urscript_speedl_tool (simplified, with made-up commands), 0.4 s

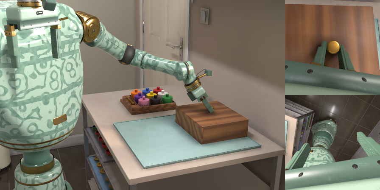R -253 191 854, 0 100 0, -57 0 -82, 110. L 287 563 1487, 57 82 3, 7 -2 -100, 27. Base. Camera 670, 0 32 95, 100 1 0

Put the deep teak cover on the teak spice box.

right: speedl(in_tool([0.000, 0.000, 0.000, 0.00, 0.00, 0.00]), a=5)
right: rq_move(0)
left: speedl(in_tool([0.062, -0.028, -0.122, 0.28, -0.01, -0.40]), a=5)
left: rq_move(255)
set_base([0.000, 0.000, 0.000])
